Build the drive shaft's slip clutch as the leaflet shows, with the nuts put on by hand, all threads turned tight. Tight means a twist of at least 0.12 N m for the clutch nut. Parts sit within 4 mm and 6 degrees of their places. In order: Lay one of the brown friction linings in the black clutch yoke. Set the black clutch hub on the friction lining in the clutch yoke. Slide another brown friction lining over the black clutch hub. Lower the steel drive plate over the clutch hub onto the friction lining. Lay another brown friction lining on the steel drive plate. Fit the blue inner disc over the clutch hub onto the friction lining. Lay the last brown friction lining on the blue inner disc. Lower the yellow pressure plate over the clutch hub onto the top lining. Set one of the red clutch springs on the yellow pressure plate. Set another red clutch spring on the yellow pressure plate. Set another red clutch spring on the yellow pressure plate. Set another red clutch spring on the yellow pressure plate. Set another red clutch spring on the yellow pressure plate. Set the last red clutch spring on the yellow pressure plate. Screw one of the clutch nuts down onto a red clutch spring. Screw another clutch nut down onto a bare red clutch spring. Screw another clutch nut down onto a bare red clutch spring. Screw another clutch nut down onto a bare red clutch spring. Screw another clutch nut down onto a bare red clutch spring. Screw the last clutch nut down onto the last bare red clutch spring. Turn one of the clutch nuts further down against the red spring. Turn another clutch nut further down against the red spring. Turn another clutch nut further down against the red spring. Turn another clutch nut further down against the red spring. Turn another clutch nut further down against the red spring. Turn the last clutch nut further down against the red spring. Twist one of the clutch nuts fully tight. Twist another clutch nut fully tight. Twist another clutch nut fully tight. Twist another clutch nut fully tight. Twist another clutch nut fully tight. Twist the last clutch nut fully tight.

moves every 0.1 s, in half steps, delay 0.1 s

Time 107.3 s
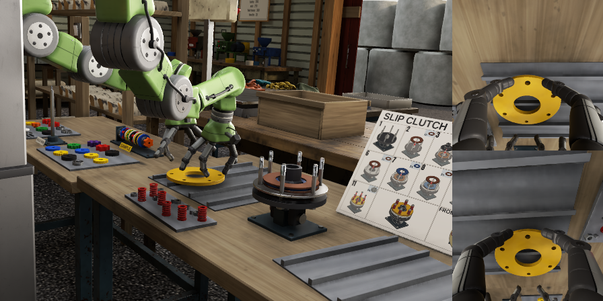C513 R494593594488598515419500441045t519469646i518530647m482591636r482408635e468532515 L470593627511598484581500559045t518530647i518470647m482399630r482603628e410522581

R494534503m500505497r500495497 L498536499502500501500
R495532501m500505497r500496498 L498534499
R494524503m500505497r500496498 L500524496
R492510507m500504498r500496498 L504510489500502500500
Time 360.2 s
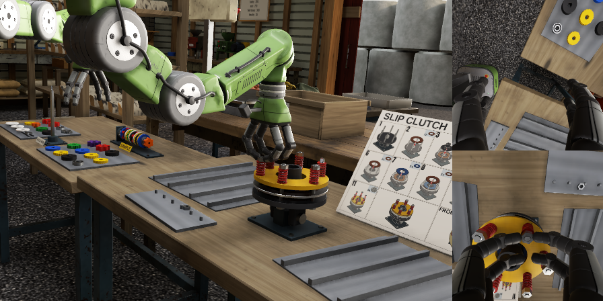C513 R527568531501600500453501588015t518484631i518515631m482513630r482487630e476528477 L392553646500600500546500589126t519574647i518426647m482426646r482574647e377495569

R502500480500610500500i500496498m500499500r500501500
R499500481500610500500t500503499m500498499
R495500481500610500500i500495498r500502499
R492498482501610498500
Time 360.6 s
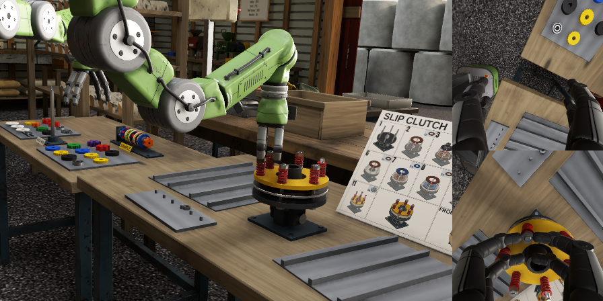C513 R527568528500600499533501594014t518485631i518515631m482512630r482488630e475531476 L392553646500600500546500589126t519574647i518426647m482426646r482574647e377495569

R488498484501610498500
R486500488500610500500t500502499i500496498r500499500
R487500490502584501500m500501501r500499501
R492498493502540501500t500501500i500497499r500498501
